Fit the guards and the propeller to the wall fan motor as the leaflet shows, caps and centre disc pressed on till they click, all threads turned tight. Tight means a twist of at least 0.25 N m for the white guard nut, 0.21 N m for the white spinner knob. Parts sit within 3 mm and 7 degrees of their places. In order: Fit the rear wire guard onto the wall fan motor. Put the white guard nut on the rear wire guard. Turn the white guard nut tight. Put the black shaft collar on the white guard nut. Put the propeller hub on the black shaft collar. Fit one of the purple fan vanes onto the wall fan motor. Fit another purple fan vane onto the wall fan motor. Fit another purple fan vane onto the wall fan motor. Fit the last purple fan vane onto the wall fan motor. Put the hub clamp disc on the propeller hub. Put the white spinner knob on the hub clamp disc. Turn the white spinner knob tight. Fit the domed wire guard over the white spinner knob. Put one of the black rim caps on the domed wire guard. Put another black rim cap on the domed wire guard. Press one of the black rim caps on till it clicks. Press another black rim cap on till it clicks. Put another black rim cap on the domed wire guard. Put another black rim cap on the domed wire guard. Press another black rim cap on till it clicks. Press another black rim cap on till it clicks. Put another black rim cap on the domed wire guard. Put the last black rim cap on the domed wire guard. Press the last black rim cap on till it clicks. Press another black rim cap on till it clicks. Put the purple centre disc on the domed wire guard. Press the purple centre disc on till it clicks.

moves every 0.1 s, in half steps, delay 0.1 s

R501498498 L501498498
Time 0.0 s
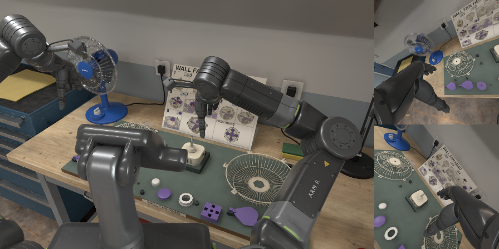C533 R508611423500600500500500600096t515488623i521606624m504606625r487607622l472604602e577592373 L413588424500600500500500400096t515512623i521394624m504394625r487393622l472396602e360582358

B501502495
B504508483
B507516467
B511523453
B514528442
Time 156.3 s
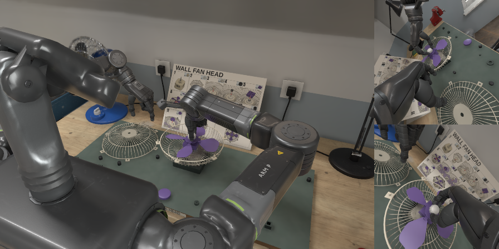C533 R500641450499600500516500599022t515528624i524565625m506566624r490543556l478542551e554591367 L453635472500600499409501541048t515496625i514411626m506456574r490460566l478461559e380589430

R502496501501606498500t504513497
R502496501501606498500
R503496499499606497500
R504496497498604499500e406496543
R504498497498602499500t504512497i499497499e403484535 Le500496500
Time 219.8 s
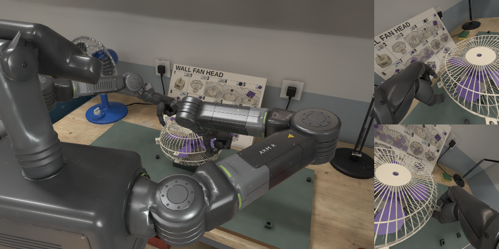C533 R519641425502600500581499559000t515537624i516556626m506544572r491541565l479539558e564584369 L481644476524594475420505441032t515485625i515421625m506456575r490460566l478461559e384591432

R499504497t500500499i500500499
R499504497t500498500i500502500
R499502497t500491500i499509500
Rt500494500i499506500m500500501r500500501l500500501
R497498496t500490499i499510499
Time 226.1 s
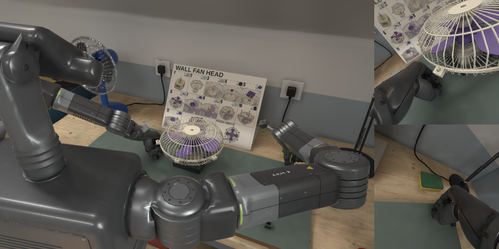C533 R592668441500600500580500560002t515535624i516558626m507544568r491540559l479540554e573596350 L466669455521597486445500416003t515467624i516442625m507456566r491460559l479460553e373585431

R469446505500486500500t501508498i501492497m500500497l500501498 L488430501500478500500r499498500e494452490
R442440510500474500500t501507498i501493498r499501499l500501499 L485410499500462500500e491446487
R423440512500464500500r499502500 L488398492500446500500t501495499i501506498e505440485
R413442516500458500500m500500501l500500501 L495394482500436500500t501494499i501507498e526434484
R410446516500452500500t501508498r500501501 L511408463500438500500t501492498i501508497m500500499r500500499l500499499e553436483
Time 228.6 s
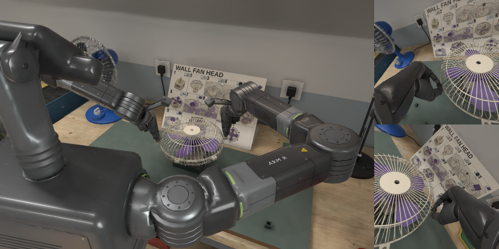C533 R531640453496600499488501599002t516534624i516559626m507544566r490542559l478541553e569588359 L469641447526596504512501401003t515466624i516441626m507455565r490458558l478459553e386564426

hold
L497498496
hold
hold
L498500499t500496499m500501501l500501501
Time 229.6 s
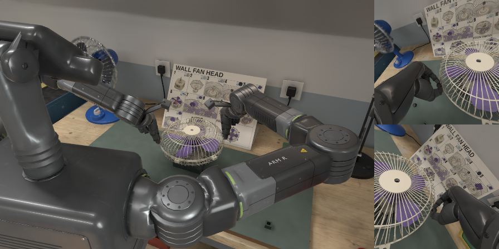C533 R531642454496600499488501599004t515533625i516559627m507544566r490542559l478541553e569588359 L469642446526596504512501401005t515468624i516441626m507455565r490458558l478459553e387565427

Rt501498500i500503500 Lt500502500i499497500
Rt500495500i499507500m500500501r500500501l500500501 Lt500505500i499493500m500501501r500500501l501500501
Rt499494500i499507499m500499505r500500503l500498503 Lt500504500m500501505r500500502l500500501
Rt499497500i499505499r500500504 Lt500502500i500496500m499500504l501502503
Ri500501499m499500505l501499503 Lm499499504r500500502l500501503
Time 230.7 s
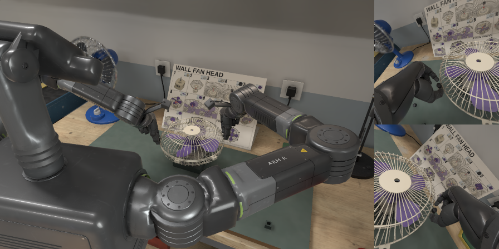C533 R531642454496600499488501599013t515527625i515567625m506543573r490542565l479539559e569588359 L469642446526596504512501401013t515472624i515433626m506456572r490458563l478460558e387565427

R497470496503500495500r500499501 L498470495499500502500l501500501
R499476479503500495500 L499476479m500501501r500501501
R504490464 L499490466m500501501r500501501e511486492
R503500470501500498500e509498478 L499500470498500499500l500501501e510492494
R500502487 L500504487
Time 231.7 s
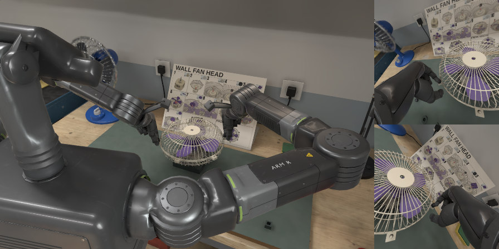C533 R532639449500600501488499599012t515527625i515566625m506543574r490540566l479539559e571587354 L469639441526596504512500401013t515473624i516435625m506457574r490459566l479461560e387563425

R502516496 L497516496
R504516497 L495516496i499498500
Ri499501501
R503516499 L496516500
R502514501i499502501 L496516503
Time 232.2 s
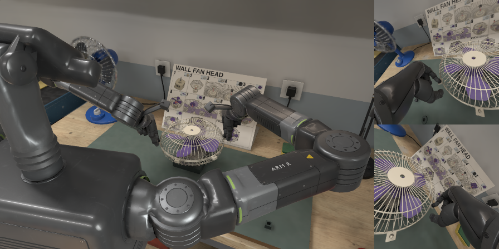C533 R532639449500600502488498599012t515527625i515565625m506543574r490540566l479539559e571588354 L469640441527596505511502401013t515473624i516435625m506457574r490459566l479461559e388563425

R499516502 L499516502496500503500i498498501
R498516499 L502516501i498497501
R497516496i499504501 L502516496
R498514495i499505501 L501516494i498496501
R500516496 L498516495i498496501
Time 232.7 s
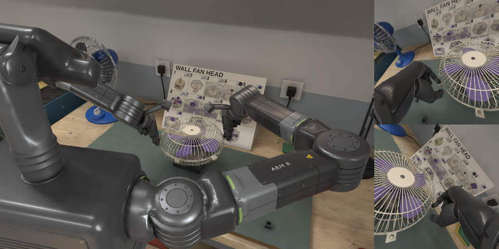C533 R531639448500600502488498599012t515527625i515565625m506543574r490540566l479539559e571588354 L470640441526596505512502401013t515473624i515434625m506457574r490459566l479461559e389563425

R502514496m500500501 L495514496i499497501
R501502498 L495502497
R501490503 L496492505i499498501
R497490521501500498500 L496490522502500501500i499499501
R491494533507500499500t500502499i500499500 L495494533507500499500t500498500i500503500
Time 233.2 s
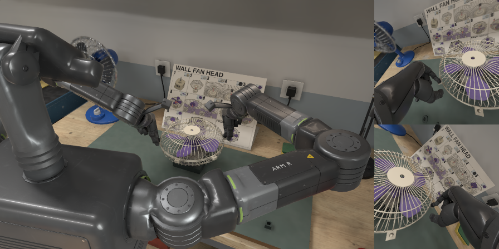C533 R532638450500600502488498599014t515527625i514568626m506543575r490540566l479539559e571587355 L470638443525597505511502401015t515473624i514431626m506457574r490459566l479461559e387563425

R489510523506500501500t500502500i500497500 L495510524t500496499i501508498m500500499e506502501
R495520506t500501500 L497522507502500501500t500498500i501504499m500499500e512508503
R497518496i500497499 L499518497502500501500m500499500
R500510496 L497510496m500500501
L496502498
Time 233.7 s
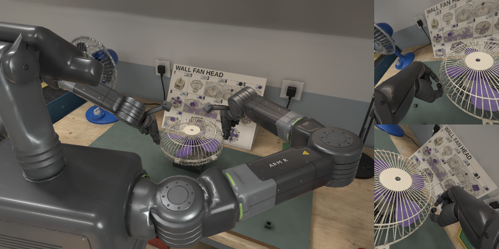C533 R531642453500600504488496599011t515529625i515565625m506543575r490540566l479539559e570589357 L470642446525597507511504401010t515471624i515436625m506456574r490459566l479461559e388564426

hold
hold
Rt500503500i500499501 Lt500498500i500503500
R496498498t500505500i500497501 Lt500495500i500505500
Rt500506500i500496500 Li500505500
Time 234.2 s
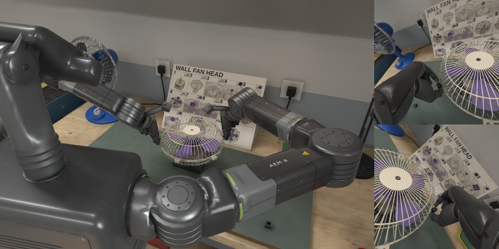C533 R531642453500600504488496599009t515530625i515564626m506543575r490540566l479539559e570589357 L469643446525597507511504401009t515470624i515437626m506456575r490459566l479461559e388565426

Rt500506500i501493500 Lt500496500i500505500
Rt500505500i501493500 Lt500496500i501505500
Rt500500499i501496500 Lt500499499i500502499
Rt501506498i501495498m500500499 Lt501495499i501506498m500500498r500500499l500500499
Rt501510496i501491496m500500497r500500498l500500498 Lt501491497i502510496m500500497r500500497l500500497
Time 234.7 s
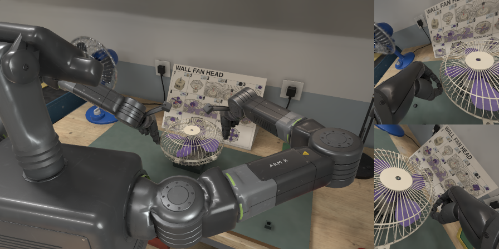C533 R531642453500600504488496599003t515533625i516559627m506543575r490540566l479539559e570589357 L469643446525597507511504401004t515467624i516441626m506456575r490459566l479461559e388565426

Rt501514496i501489496r500500497l501500497 Lt501489496i502511496
R496494498m500500497 L497496496t501488496i502511496m500500497r500500497
R498492499i502489496m500500497r500500497l501501497 L499494497m500500497r500500497l501499498
R498490499m500500497r500500497 L498492499m500500497l501499498
R498490499m500500497l500500498 L498490499t501489497m500500497r500500497l501499498
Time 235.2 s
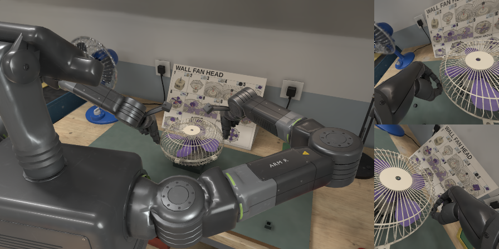C533 R531642453500600504488496599002t515535624i516559626m506544570r490540562l479540556e570589357 L469643446525597507511504401002t515466624i516442625m506456570r490460561l479460556e388565426

R496490498m500500497r500500497l500500498 Lm500500497l500500498
Lm500500497r500499497l500500498
Rt502512496m500500497r500501497l500501498
Lm500500497r500499498l500499498
Rt501509497i501492497 Lt501492498i501508498m500500498
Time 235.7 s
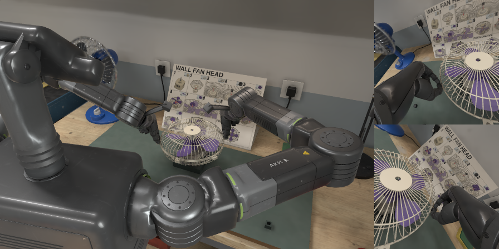C533 R531642453500600504488496599002t515535625i516559626m506544566r491541558l479540553e570589357 L469642446525597507511504401002t515466624i516442625m507456566r490459558l479460553e388564426

Rt500503499i500497499m500500501r500500501 Lt500497499i500503499m500500501r500501500l500500501
R497494496t500499500i500501500r500499501l500499501 L496496498t500501500i500499500
Rt500499500i500502500 Lt500501500r500500501
R499496497t500498500i500502500 L496496498t500502500i500498500
R498482499t500497500i500502500 L496482498i500498500
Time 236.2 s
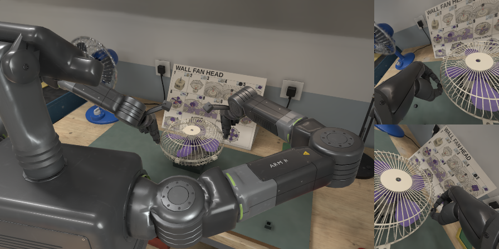C533 R531641453500600505488495599004t515533625i516561626m506544567r491540559l478540553e570589357 L469642446525597507511505401005t514468624i516440625m507456566r490459558l478460553e388564426

R501464498t500494500i500505500m500500502r500500501l500500501 L495466497t500505500i499495500m500500501r500500501l500501501
R519462489500504500500i499505500r500500503l500500502 L479464499499506502500i499495500m500501503r500501504l501501503
R542472478500510500500m500501504r500500504 L458472500498512504500t501503500i499496500m500502504l501502503e449480491
R567492468498516499500r500499503l500500503 L431492505499522506500m500501504r500501503l501501503e422490491
R590506461498520499500m500500502r500500502l500500503 L412510508500532509500i500499500m500501503r500500502l500500502e399504489
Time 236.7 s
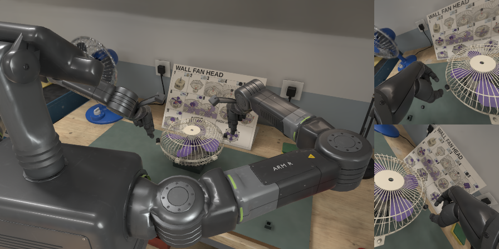C533 R538634450500600505493495600013t515527625i515566626m507544570r491540562l478540555e571587354 L463635447524597505505504400012t515472624i515435625m507458570r490460562l479461556e382560424

R597516460498524499500m500500502r500500502 L404520511499538511500i500499500m500500502r500500502l500500502e388514484
R595520459498528499500 L404526511498542513500m500500502r500500502e391518476
R595522459497530501500m500500502r499500502l501500502 L404530509500546513500r500500502l500500502e397520470
R598526458497532501500r499500502 L404534509502548514500m499499501e394536467
R597528460498532499500m500500502 L406536510504546515500m499499501r500500502e399552465
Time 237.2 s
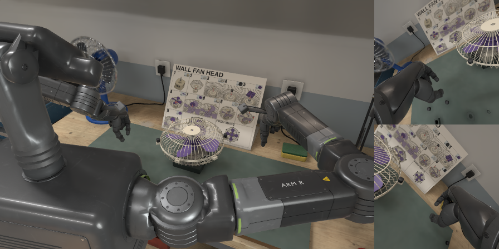C533 R565640440500600503519498598013t515527625i515566626m507544572r490540565l479539558e575591338 L437642449513599498466503406012t515473624i515434625m507458573r491460565l479461559e352564419

R597530460498532499500 L406542510505544513500e406564461
R594530461498530499500m500500501 L413544509504540511500m500499501e415568459
R592532462498530499500 L422544509505534509500e434556462
R590536461498526499500 L439542506504524506500e455542469
R584538465498522499500 L464532505503514504500e476532482
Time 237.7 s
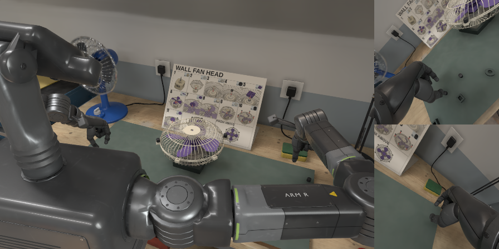C533 R591649429500600501546499589013t515527625i515566626m507544574r490540566l479539559e575594329 L414654452502600499435501424013t515473624i515433625m506457574r491460566l479461560e328580409

R563538475500516500500e501508494 L484518501501508503500e490520493
R538530485500510500500 L496504500
R517512493
R502506496
hold
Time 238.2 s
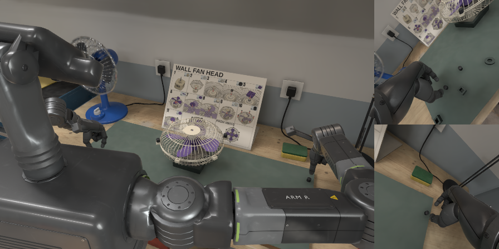C533 R604657424500600500555500584013t515527625i515566626m507544574r490540566l479539559e575595327 L411657453500600500431500428013t515473624i515433625m506456574r491460566l479461560e325584406

L496498498
hold
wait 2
R499498502 L499500502
hold
hold
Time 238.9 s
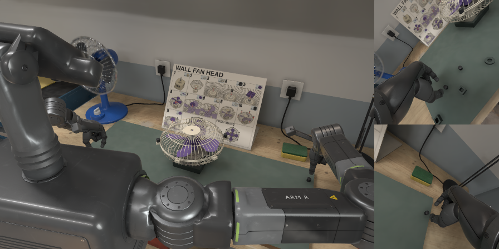C533 R604657424500600500555500584013t515527625i515566626m507544574r490540566l479539559e575595328 L411658453500600500431500428013t515473624i515433625m506456574r491460566l479461560e325584406

hold
R497512496 L498512499
R495526496 L497528501502498501500
R497536496 L497538501
R496538498 L497540501500500500500
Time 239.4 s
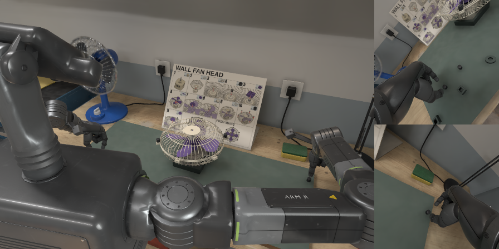C533 R603660424500600500555500583013t515527625i515566626m507544574r490540566l479539559e575596328 L411661453500600500431500427013t515473624i515433625m506456574r491460566l479461560e326585407

R496534498 L498536499
R496528498 L498528499
R498514499 L498514499
R498502499
hold
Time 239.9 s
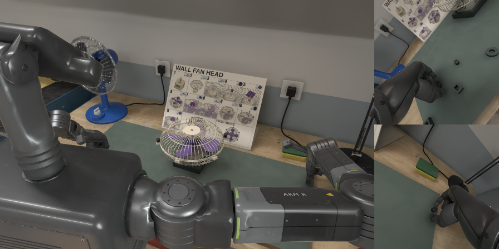C533 R603669424500600500555500584013t515527625i515566625m507544574r490540566l479539559e576597329 L411669453500600500431500427013t515473624i515434625m506456574r491460566l479461560e327590409

Rt500504500i500497500 Lt500497500i500503500
Rt500506500i500495500 Lt500495500i500505500
Ri501494500
Rt500505500i501493500 Lt500496500i500506500
Rt500505500i501493500 Lt500496500i501506500
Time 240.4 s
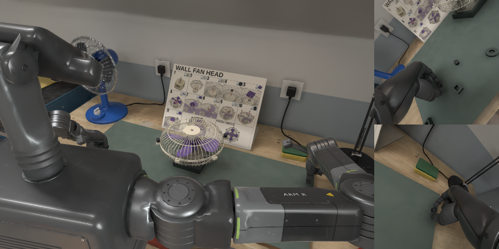C533 R603669424500600500555500584006t515532625i515563626m507544574r490540566l479539559e576597329 L411669453500600500431500427007t515468624i515437626m506456574r491460566l479461560e327590409

Rt500505500i501492500 Lt500496500i501507500
Rt500501500 Lt500496500i501508499
Rt500505498i501491497 Lt500498499i501506498
Rt501510496i502487495m500500497r500501498l500500498 Lt500493498i501509497m500500498r499499498l500500499
Rt502515495i503485494r500500497 Lt501487495i502513495m500500497r500500497l501500497
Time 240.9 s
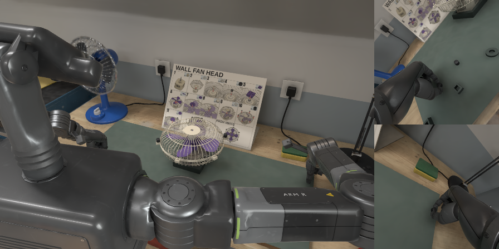C533 R603668424500600500555500584003t515534625i516559627m507544574r490540566l479539559e575597329 L411669453500600500431500427003t515467625i516441626m506456574r491460566l479461560e327590409

R498500499m500500497l501500497 Lt501486495i502513495m500500497
Rm500500497r500500497 Lt502486495i503514495m500500497r500500497l501499497
Rm500500497r500500497l501501498 Lt502487496m500500497r500500497l501500497
Rm500500497l500500498 Li502514495m500500497r500500497
Rm500500497r500500497l500500498 Lm500500497r500500497l500500498
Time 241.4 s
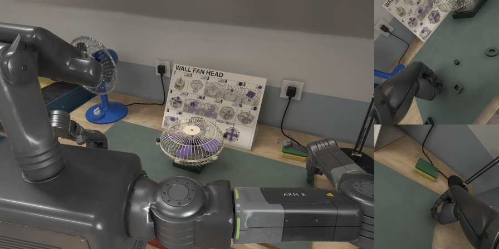C533 R603669424500600500555500583002t515535624i517559626m507544569r490540561l479540555e575597329 L411669453500600500431500427001t515465624i517441626m506456570r490460561l479461555e327590409

R496496500 L498498499
R494482499m500500497r500501497l500501498 L500482500m500500497r500499497l500500498
R488464501 L505464503
R466452501500504500500m500500497l500501498 L529450509500502500500m500500497l500499498e522468515
R440448500500506500500e499492484 L555448515500504500500m500500497r499499499e544464532
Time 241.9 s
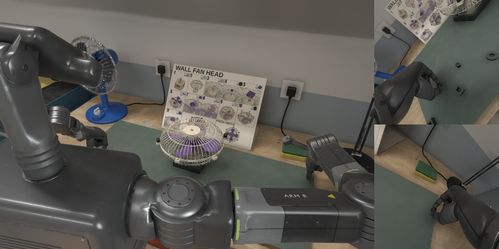C533 R601664424500600500555500583002t515535624i517558626m507544565r490540558l478541553e575596328 L412664453500600500431500427002t515465624i516442626m506456566r491459558l479461553e327588408

R422452500500508500500m500501498r500501499l500501498 L574448522500506500500e557468543
R410452503500510500500 L584448527500506500500e569468546
R403458504500512500500 L589456527500506500500m500499499r500499499l500499499e580468545
R401458503500512500500t503514496i501486495r500501499 L591456528500506500500
R402458501500512500500 L589454527501508498500
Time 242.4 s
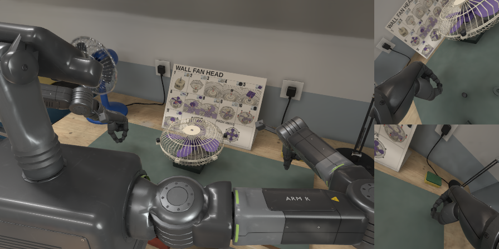C533 R579652424500600501563499578002t515535624i517558626m507545563r490541557l478542551e575595326 L435651460499600500427499431002t515465624i516442626m506455563r490458557l478459551e343579419

R400460500500514500500 L589456527503508499500
R397462501500514500500 L592460526503508499500
R400466500497514501500 L592464526501508498500e587486522
R399466502497514501500 L591466528500506500500
R397466501500512500500 L593466529502506501500
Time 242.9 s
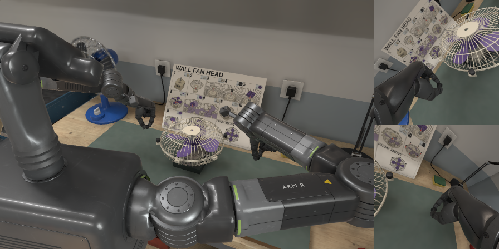C533 R552642424501600500573499569002t516535625i516558626m507545563r490542556l478542551e575592337 L460640468499600500422500437002t515465624i516442626m506455563r490458556l478459551e366575427

R397470501500512500500 L590474526501506498500
R395472501499510502500e474470585 L584480523501504498500
R398478500497510501500e465468590 L557500516501502498500
R409486500498508499500e465474581 L527516509503502499500
R434502499500504500500 L507516503
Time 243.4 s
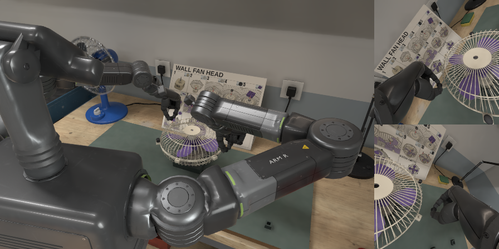C533 R526636425501600500579499561002t516535625i516558626m507545563r490542556l478542551e569584359 L481637474499600500420499440002t515465624i516442626m506455563r490458556l478459551e388577430

R462516500
R486514498
hold
R499500497
hold
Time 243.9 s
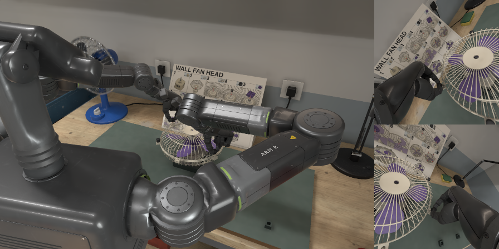C533 R519638425501600501580499560002t516535625i516558626m507545563r490542556l478542551e565584368 L482639474499600501420500440002t515465624i516442626m506455563r490458556l478459551e390579430

R496498498500502500500
hold
hold
Rt501514495r499501500 L496496498
hold
hold
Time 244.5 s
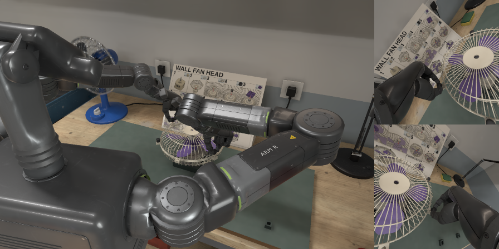C533 R519638425500600500580499559002t516535625i516558626m507545563r490542556l478542550e565584368 L482639475499600501420500440002t515465624i516442626m506455563r490458556l478459551e390579430

hold
R498500499499498502500 L497500496499500497500
R498502499500498504500 L499504497500500496500
R498510499 L499510497
R498514499 L497516496
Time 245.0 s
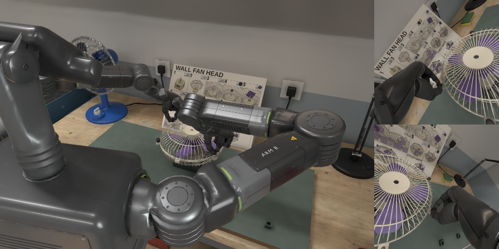C533 R519639425498600500580501560002t516535624i516558626m507545563r489543556l478542550e565585367 L482639475501600501420502440002t515465624i516442626m506455563r490458556l478459551e389580431

R498510499
L498502499
R496498498 Lt503486496i502513496r500499499
hold
hold
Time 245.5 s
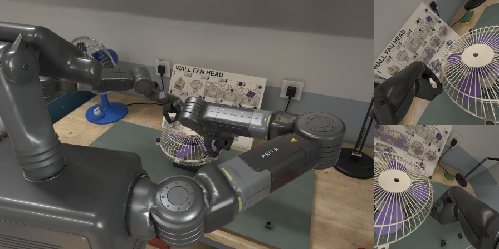C533 R519641425498600500580501560002t515535624i516558626m507545563r489543556l478542550e565585367 L482642475501600501420501440002t515465624i516441626m506455563r490458556l478459551e389581431

hold
hold
L499498497
hold
hold
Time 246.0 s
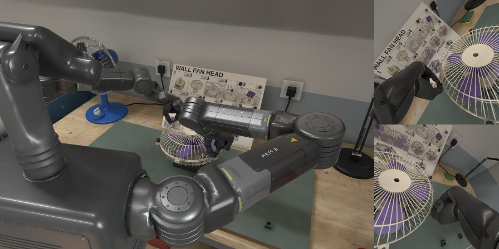C533 R519641425498600500580501560002t515535624i516558626m507545563r489543556l478542550e565585367 L482642475501600501420501440002t516465624i516441626m506455563r490457556l478459551e389581431

L499498497
R498500499t501510497i502490497 L499500497t501491497i502510497
Rt500504499i500496499 Lt500497499i500504499
R496500498t500499500i500501500 Lt500501500i500499500
Ri500501500 Li500499500
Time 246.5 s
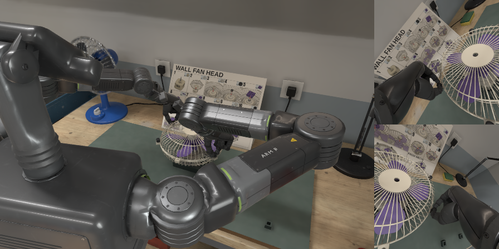C533 R519642425498600500580501560003t515535624i516559626m507545563r489543556l478542550e565586367 L482642474501600501420501440003t515465624i516441626m506455563r490457556l478459551e390581431

Rt501498500i500502500 Lt501501500i500498500
Rt501498500i500502500 Lt501502500i500497500
Rt500495499i499506499m500500502r500499501l500499501 Lt501505500i499494500m500500502r500501502l500501501
Rt500494500i499506499r500500503l501497503 Lt500507500m500499504l501502503
Rt500496500m500499507r500499504l500499504 Lt499504500i499496499m500501504r500501505l501502505
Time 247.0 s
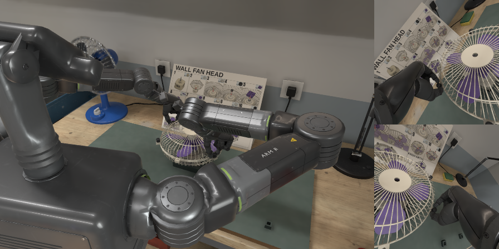C533 R519642425498600500580501560008t515531624i515562626m507545563r489543556l478542551e565586367 L482642474501600501420501440008t516469625i516437626m506455563r490458556l478459551e390581431

Ri500502500m499498508r500499507l501498504 Li500499499m500502507r500501504
Rl501500505 Lm500501505r500501507
Ri500499500m499501503r500499504 Lm500499504l500499503
Rm500500502r500499503l500500503 Lm500500502r500501504l500500503
Rm500500502l500500502 Lm500500502
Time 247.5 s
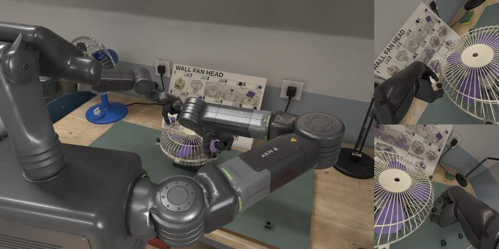C533 R519642425498600500580501560013t515527624i515567626m506543571r490541564l479539557e565586367 L482642474501600501420501440013t515473625i515433625m507456571r490460564l479461556e390581431

R499494497m500500502 L496496498
R499482497m500500502 L496482498m500500502l500500501
R495470497499500497500 L495470496499500502500
R482478487 L482476487
R470492479499500497500 L470492479e470482497
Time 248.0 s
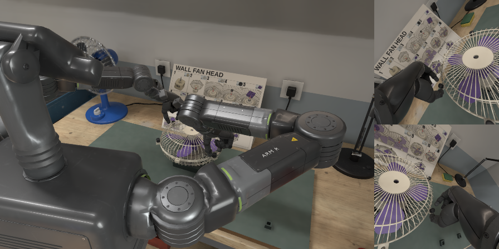C533 R519639425499600500580501560013t515527624i515567625m506543574r490540566l478539559e565584367 L482639474501600501420501440013t515473625i515433625m507456573r490460566l478461559e389579431

R477500484 L474500485e477488498
R488502492 L488502492e497498501
R497504496 L497506496
R501506498 L501506498
R499508497 L498508499
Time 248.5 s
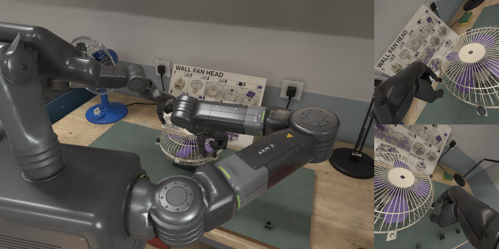C533 R515639422500600500580500560013t515527624i515567625m506543574r490540566l478539559e564584370 L478639471500600500420501440013t515473625i515433625m507456574r490460566l478461559e385577430

R497510496 L496512498
R498514495 L494514499
R498514495i500501500 L494516499
R498516495 L493516501
R501516494 Li499498501
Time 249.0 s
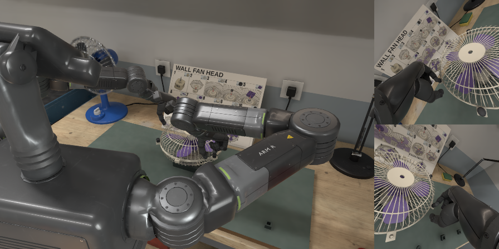C533 R515639422501600501580499560013t515527624i515566625m506543574r490540566l478539559e564585370 L478639471502600501420502440013t515473625i515435625m507456574r490460566l478461559e385578430

R500514496 L496516503
R501514498i499501501 L499516502i499497501
R500514500e500496500 Li499497501
R497514501e498500504 L499516497
R496514500i499503502e497506505 L498516495i499495502
